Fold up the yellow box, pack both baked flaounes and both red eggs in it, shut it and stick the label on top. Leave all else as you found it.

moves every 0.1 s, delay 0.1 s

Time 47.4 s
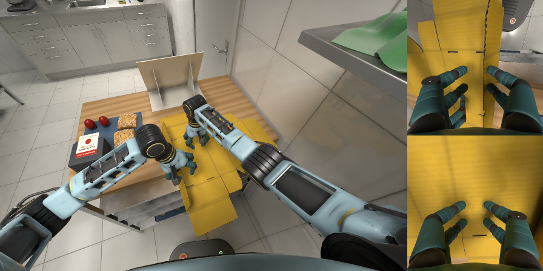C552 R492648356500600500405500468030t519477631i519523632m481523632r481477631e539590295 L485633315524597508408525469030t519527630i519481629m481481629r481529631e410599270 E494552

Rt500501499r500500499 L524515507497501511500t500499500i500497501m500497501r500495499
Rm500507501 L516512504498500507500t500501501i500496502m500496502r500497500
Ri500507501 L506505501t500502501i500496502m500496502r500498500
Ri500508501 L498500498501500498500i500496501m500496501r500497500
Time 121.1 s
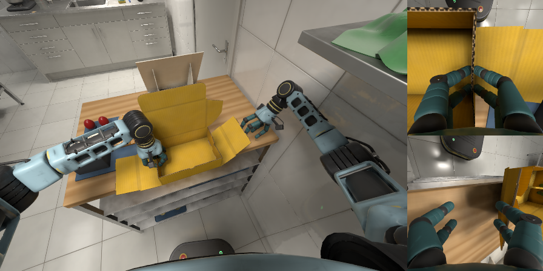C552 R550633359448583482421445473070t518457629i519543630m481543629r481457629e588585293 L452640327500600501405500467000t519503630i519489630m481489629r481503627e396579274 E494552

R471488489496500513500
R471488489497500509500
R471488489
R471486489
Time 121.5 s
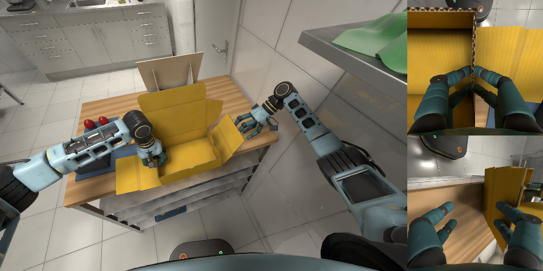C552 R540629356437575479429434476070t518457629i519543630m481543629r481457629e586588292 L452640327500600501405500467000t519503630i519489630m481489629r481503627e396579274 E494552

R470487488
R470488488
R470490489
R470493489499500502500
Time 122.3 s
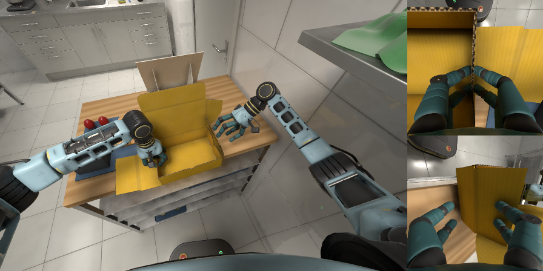C552 R519624349435573478431432476068t518457629i519541629m481542629r481457629e583592290 L452640327500600501405500467000t519503630i519489630m481489629r481503627e396579274 E494552

R471513489501500498500
R474519490502500494500i500504500m500502500
R479522492503500492500m500501500
R486516495503500493500
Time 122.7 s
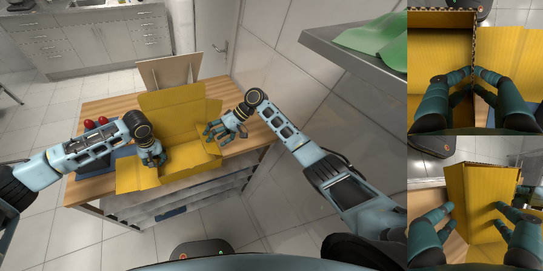C552 R510629346438575479429434476069t518457629i519542629m481543629r481457629e580594290 L452639327500600501405500467000t519503630i519489630m481489629r481503627e396579275 E494552

R493509497
hold
hold
R499500499500500499500
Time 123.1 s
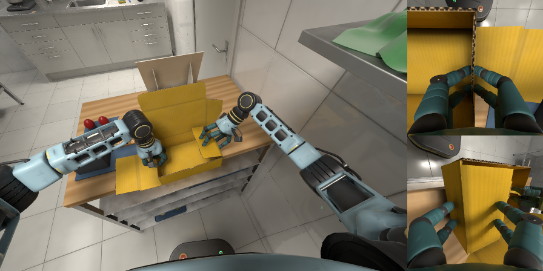C552 R508632345441579480426438474071t518457629i519544629m481543629r481457629e578595290 L452639327500600501405500468000t519503630i519489630m481489629r481503627e396579275 E494552

hold
hold
R497506498503500492500t500505491i500494491m500495491r500505491
R495511498505500485500
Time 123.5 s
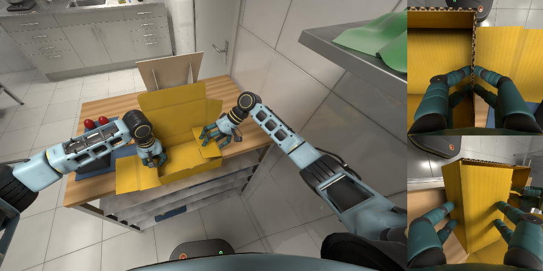C552 R508632345443580481424440474069t518458628i519544628m481543628r481458628e578595290 L452639327500600501405500468000t519503630i519489630m481489629r481503627e396579275 E494552

R494515497507500479500t500505491i500494491m500494491r500505491
R495516498508500478500t500506493i500492493m500493493r500505493
R497516499508500478500t500507494i500491494m500492494r500502498
R498516499508500479500t500502500i500494500m500494500r500504500
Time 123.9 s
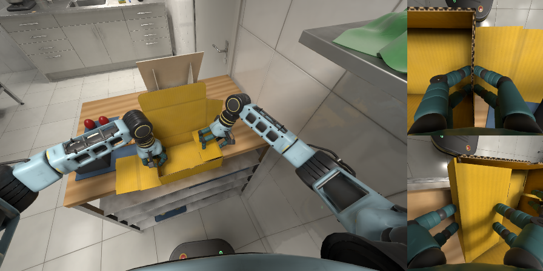C552 R507638345465593488412463470053t518466617i519536618m481536618r481464618e575593293 L452639328500600501405500467000t519503630i519489630m481489629r481503627e396579275 E494552

R499515499507500481500t500501502i500495501m500495501r500506500
R501515500506500484500t500504499i500493498m500493498r500508496
R502513501505500486500r500506496
R503512500504500488500
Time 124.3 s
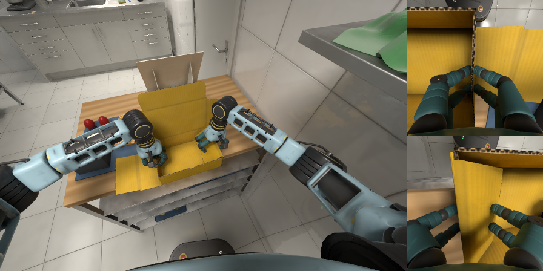C552 R507643345484599495407484468044t518470616i519530617m481529617r481470617e571592295 L452639328500600501405500467000t519503630i519489630m481489629r481503627e396579275 E494552

R504510501503500490500m500498499r500502499
R504509501503500492500 L500502499
R504507501503500494500t500502498i500498498m500498498r500503498
R505507501502500495500 L500501499
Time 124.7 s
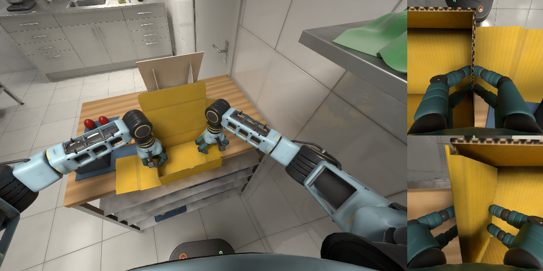C552 R509646345495600499406495468040t519472615i519528615m481528615r481472615e569592295 L452639328500600501405500468000t519503630i519489630m481489629r481503627e396579275 E494552

R505506501502500495500t500502498m500498498
Rt500502498i500498498m500497498r500502498
Rt500502498i500498498r500502498
Ri500497498m500497498r500503497
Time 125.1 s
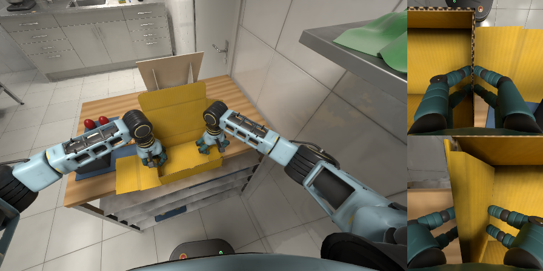C552 R510647346499600500405499468036t518474612i519526613m481525613r481475613e568592296 L452639327500600501405500468000t519503630i519489630m481489629r481503627e396579275 E494552

R501499499t500501499i500497498m500497498 L501500499500500500500
Rt500501499i500497498m500497498r500502498
Rt500502499i500497498m500497498
Rt500502498i500496498m500497498r500503498 L500500499
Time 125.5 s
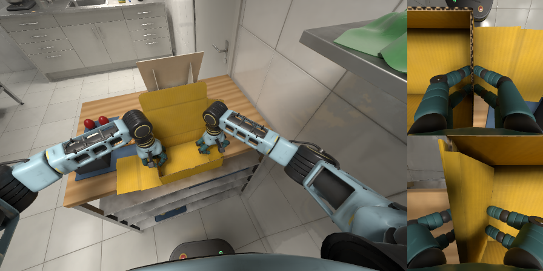C552 R510647345499600500405499468032t518476611i519524611m481524611r481476611e568592295 L452639327500600501405500468000t519503630i519489630m481489629r481503627e396579274 E494552

Rt500502498i500496497m500496497r500504497 L500500499
R500500499t500507496i500492495m500491495r500508495
R501501500i500492495m500491495r500509495 L501499499
R501502500t500506497i500492496 L501498499
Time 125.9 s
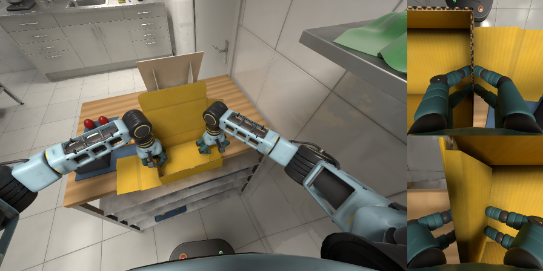C552 R510647345499600500405499468023t518480608i519519608m481519608r481480608e568592295 L452639327500600501405500468000t519503630i519489630m481489629r481503627e396579274 E494552

R500502499t500505498i500494497m500494497r500508496 L501498499
R500502498t500505498i500494497m500494497 L501498499
Ri500494497m500493497r500508496 L500498499
R501501499t500505498i500493497m500493496
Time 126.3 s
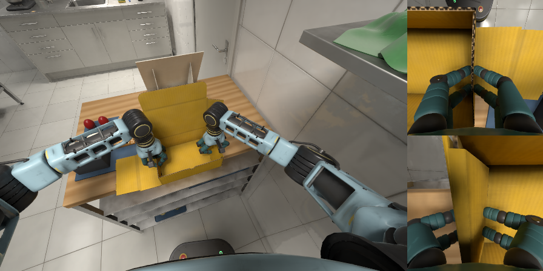C552 R510648345499600500405499468020t518482608i519518607m481518608r481481608e569592295 L452639327500600501405500468000t519503630i519489630m481489629r481503627e396579274 E494552

R502501500m500492496r500509495 L500499499
R503501500i500493497
R503501500t500506497i500492496m500492495r500510494
R504501500
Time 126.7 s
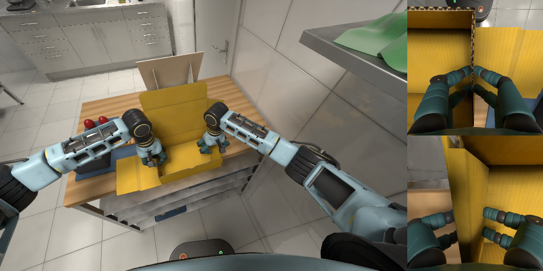C552 R511648346499600500405499468019t518482607i519517607m481517607r481482608e569592295 L452638327500600501405500468000t519503630i519489630m481489629r481503627e396579275 E494552

Ri500491495m500491494r500510493
hold
Rt500507496i500490495m500489494r500511493
hold
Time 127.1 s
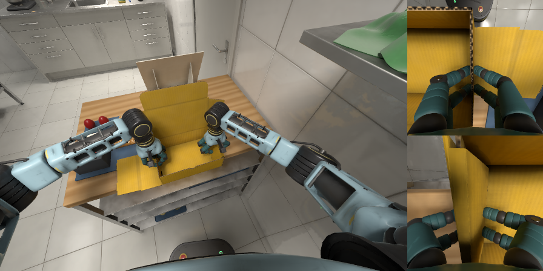C552 R511648346499600500405499468018t518483607i519517607m481517607r481483608e569592295 L452638327500600501405500468000t519503630i519489630m481489629r481503627e396579275 E494552

Rt500507495i500489493m500489493r500512491
hold
Rt500507495i500489494m500489493r500513491
Rt500507495 L501499499
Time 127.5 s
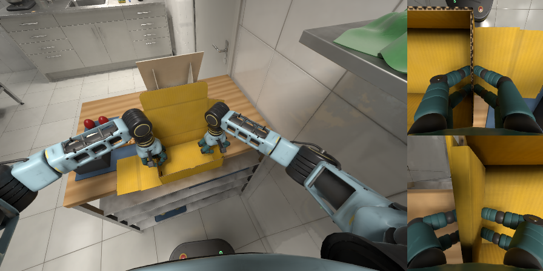C552 R511649346499600500405499468012t518485606i519513605m481513605r481485606e569592295 L452638327500600501405500468000t519503630i519489630m481489629r481503627e396579274 E494552

R501499498 L501499498
Rt500506495m500492495r500511492
Rt500509495i500490496m500490496r500513493 L501500498
hold
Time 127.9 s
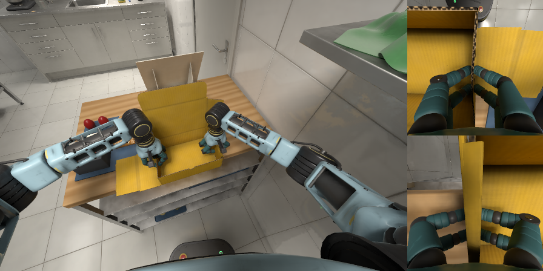C552 R512649346499600500405499468004t518489605i519509604m481509604r481489604e570592295 L452638327500600501405500468000t519503630i519489630m481489629r481503627e396579274 E494552

Rt500508495
Ri500490494m500490494r500512491
R500500499t500507495i500491494m500491494r500511492
R500502499t500503497i500496497m500496497r500505496
R501506499t500499500i500501500m500501500r500499500
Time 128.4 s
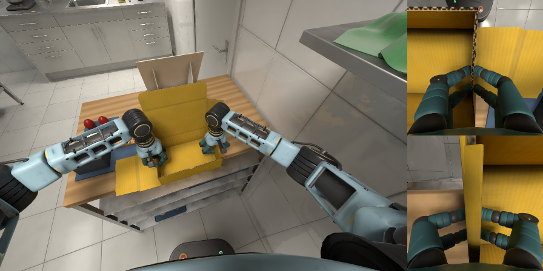C552 R512649346499600500405499468004t519490606i519509606m481509606r481490606e570592294 L452638327500600501405500468000t519503630i519489630m481489629r481503627e396579274 E494552

R501509498t500498500i500502500m500502500r500498500
R502512498r500499500
R502513499
R502511499
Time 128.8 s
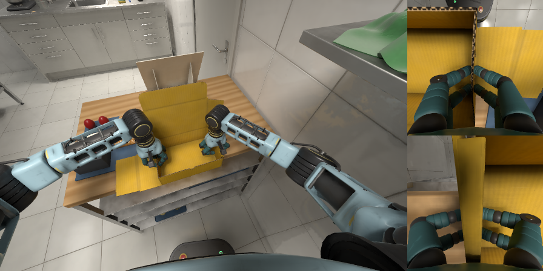C552 R512652346499600500405499467008t519488607i519512606m481511606r481488606e569593294 L452638327500600501405500468000t519503630i519489630m481489629r481503627e396579275 E494552

R502510499
R502513499
R502513499
R502513499
